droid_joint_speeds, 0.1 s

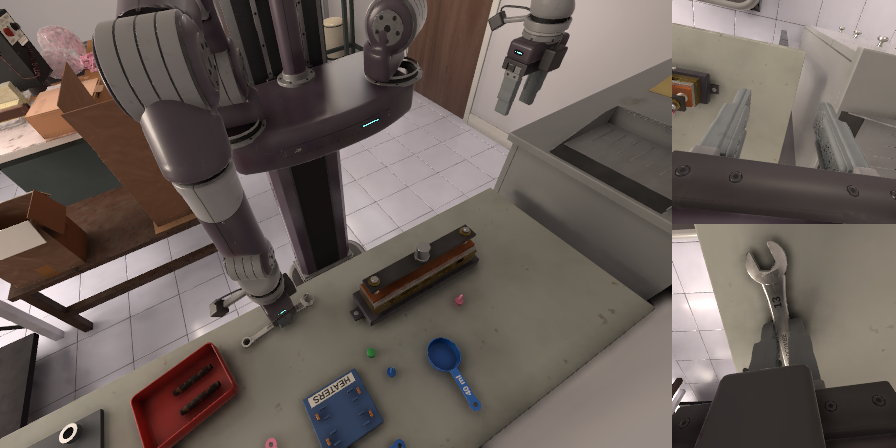R joints 16 27 68 84 11 1 -124, 316 -259 832, -1 1 -100, 99 14 -1, 13. L joints 37 -4 28 122 0 34 -37, 270 349 1092, -1 -1 -100, -1 100 -1, 60. Torso joints 810. Base. Camera 632 -238 1436, -60 25 -76, 48 87 -9

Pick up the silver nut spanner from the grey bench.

[-0.05, -0.16, -0.22, 0.37, -0.07, 0.01, 0.12, 1.00, 0.01, 0.00, 0.00, 0.00, 0.00, 0.00, -0.01, 0.36, 0.001, 0.000, 0.000, 0.00]
